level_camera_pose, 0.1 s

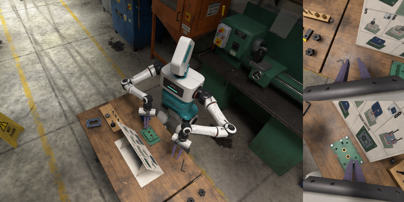R 13 1358 926, -2 95 -31, -100 1 10, 7. L 224 1311 650, -17 94 -29, -86 0 52, 32. Base. Camera 2310, 3 75 66, 100 -4 0
R503839481498595469400501510007 L556828412483594471414500552032 B500500500

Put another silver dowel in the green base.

R503841481498595469400501510000
